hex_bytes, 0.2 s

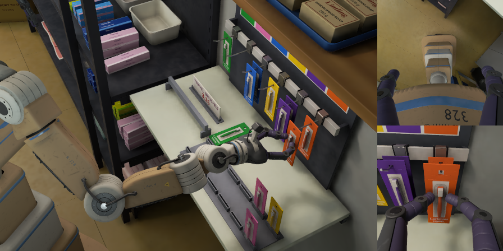R 268 894 780, 87 22 44, 45 1 -89, 15, tips 0 -16 146, 0 16 146. L -471 687 1048, 0 100 0, 89 0 -45, 126, tips 0 75 146, 0 -74 147. Base. Camera 1124, 1 73 68, 100 -1 0

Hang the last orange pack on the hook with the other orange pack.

7FD80285A800800800FE5800800800800800800800800800800800800000800800800800800800800800800
